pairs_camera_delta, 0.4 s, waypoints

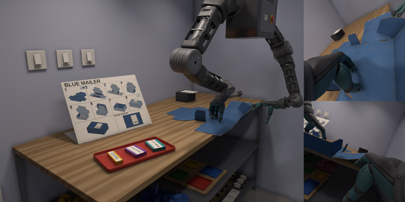R 659 93 1430, -51 82 28, -66 -57 48, 96, tips 15 -12 123, 21 102 126, 4 105 126, -13 107 122. L 373 98 1300, 2 97 22, 12 22 -97, 43, tips 13 -16 124, 21 -75 124, 4 -75 125, -12 -77 122. Base. Camera 1194, -2 -97 -23

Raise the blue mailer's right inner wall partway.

R: position x=-21 y=-53 z=-33 rotation rx=-0.3 ry=-0.2 rz=-0.5 thumb thumb_x=+0 thumb_y=+0 thumb_z=+0 index index_x=+0 index_y=+4 index_z=-2 middle middle_x=+0 middle_y=+1 middle_z=+0 ring ring_x=+0 ring_y=-1 ring_z=+0 | L: position x=-1 y=+11 z=+0 rotation rx=+0.1 ry=-0.2 rz=+0.5 grip=-15 thumb thumb_x=+2 thumb_y=-6 thumb_z=+0 index index_x=+0 index_y=+1 index_z=+0 middle middle_x=+0 middle_y=+0 middle_z=+0 ring ring_x=+0 ring_y=+0 ring_z=+0 | base forward=+0 left=+0 turn_left=+0.0
